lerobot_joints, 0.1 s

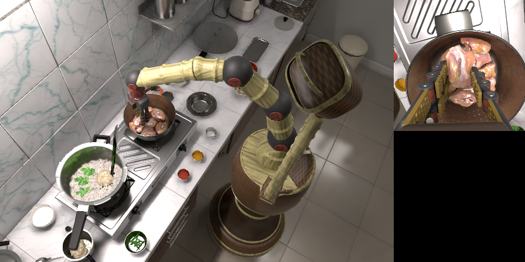R joints -16 19 21 77 0 62 -58, 648 180 290, 1 0 -100, 96 -27 1, 34. Torso joints 257. Base. Camera 63 855 1618, 21 -48 -85, -88 -47 4
{"j1.pos": -16.3, "j2.pos": 19.0, "j3.pos": 21.3, "j4.pos": 77.0, "j5.pos": -0.3, "j6.pos": 62.0, "j7.pos": -57.6, "grip.pos": 26, "t1.pos": 257.5, "forward.pos": 0.0, "left.pos": 0.0, "turn_left.pos": 0.0}

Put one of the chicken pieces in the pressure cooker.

{"j1.pos": -16.3, "j2.pos": 19.0, "j3.pos": 20.6, "j4.pos": 76.3, "j5.pos": -0.3, "j6.pos": 63.5, "j7.pos": -57.6, "grip.pos": 24, "t1.pos": 257.4, "forward.pos": 0.2, "left.pos": 0.1, "turn_left.pos": 0.0}
